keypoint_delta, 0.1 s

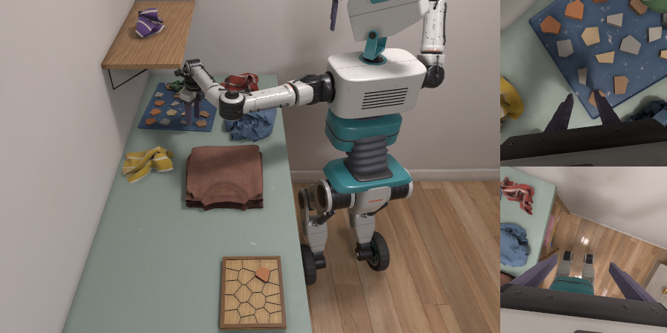R 416 686 1659, 0 100 0, 98 0 22, 128. L -248 1008 1432, -11 99 7, 48 0 88, 51. Base. Camera 1060, 0 67 74, 100 0 0

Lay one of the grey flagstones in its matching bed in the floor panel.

R500500500500500500500500500 L445501518498500500498500500 B500500500
